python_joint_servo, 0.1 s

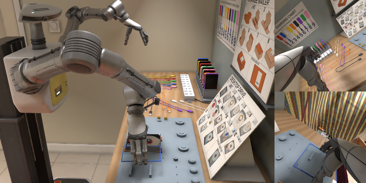R joints 108 59 -122 107 -97 83 -26, 542 -312 72, 9 -2 -100, 4 -100 2, 97, tips 9 -7 134, 25 106 135, 6 106 135, -11 107 131. L joints 61 119 -36 137 100 -65 47, 451 418 336, 0 0 -100, -100 0 0, 104, tips 9 10 133, 25 -112 135, 6 -113 135, -11 -113 131. Torso joints 643. Base. Camera 604 -1133 662, -9 92 -38, 100 9 -2
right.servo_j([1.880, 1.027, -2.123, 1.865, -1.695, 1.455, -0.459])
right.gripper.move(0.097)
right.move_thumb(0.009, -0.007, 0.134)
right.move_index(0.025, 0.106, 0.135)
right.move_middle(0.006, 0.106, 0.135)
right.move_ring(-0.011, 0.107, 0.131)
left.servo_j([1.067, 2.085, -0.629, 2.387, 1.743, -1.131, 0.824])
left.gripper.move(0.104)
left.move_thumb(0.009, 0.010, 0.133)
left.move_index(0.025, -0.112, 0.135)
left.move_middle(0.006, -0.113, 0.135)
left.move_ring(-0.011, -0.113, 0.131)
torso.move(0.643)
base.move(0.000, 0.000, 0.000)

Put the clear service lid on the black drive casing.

right.servo_j([1.880, 0.896, -2.073, 1.829, -1.608, 1.498, -0.367])
right.gripper.move(0.083)
right.move_thumb(0.009, 0.008, 0.137)
right.move_index(0.025, 0.098, 0.137)
right.move_middle(0.006, 0.100, 0.135)
right.move_ring(-0.011, 0.106, 0.131)
left.servo_j([1.068, 2.085, -0.628, 2.388, 1.743, -1.132, 0.825])
